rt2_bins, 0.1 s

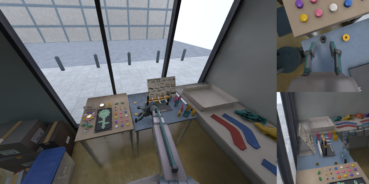R 637 13 33, 16 57 -81, 96 -28 0, 42. Base. Camera 40 151 823, 78 -17 -60, -22 -98 0

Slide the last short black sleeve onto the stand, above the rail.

0 129 131 124 128 128 128 142 128 128 128
